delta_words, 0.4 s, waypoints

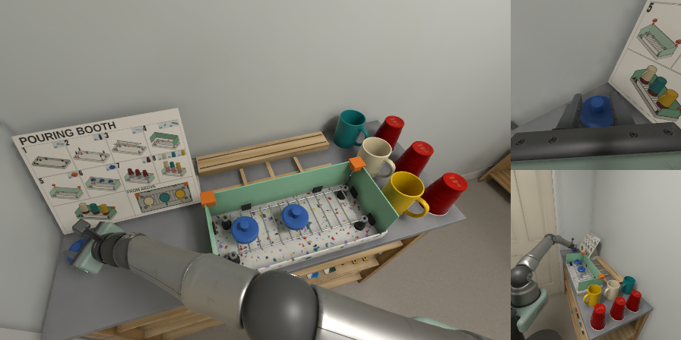R -467 605 240, -89 39 22, 24 0 97, 40. Base. Camera 682, -1 78 62, 100 1 0

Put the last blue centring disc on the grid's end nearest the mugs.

R left 25 down 42 away 7 tipaway 0 B500500500
